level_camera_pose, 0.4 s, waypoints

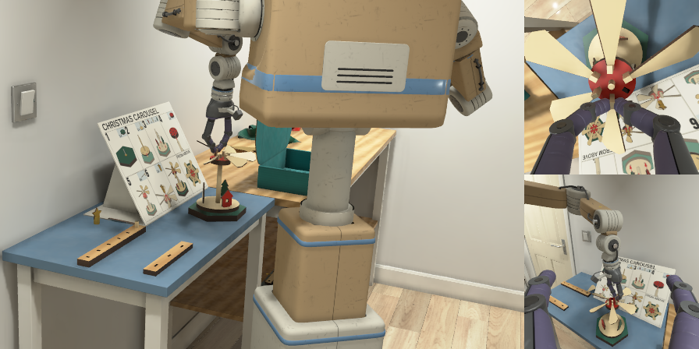R 175 215 2006, -98 7 -19, -18 2 98, 126, tips 0 -74 146, 0 74 147. L -96 476 1979, -5 99 14, -72 6 -69, 1, tips 0 10 145, 0 -7 146. Base. Camera 1467, 2 27 96, 100 -7 0
R544554751402507481482502598126t500500500i500500500 L476619745495599514428506431001t500500500i500500500 B500500500

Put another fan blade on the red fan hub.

L476621746497600503429500430000t500489495i500516492
